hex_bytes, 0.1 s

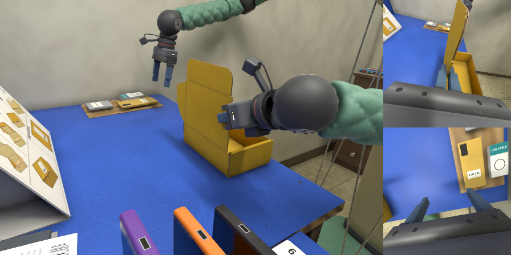R -111 223 947, -16 98 -9, -53 0 85, 92. L 81 200 521, -43 42 80, 88 1 48, 6. Base. Camera 1145, 1 40 92, 100 -3 0

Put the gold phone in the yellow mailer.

84191B88680976F7F52A1800800800800800800FFE800800800
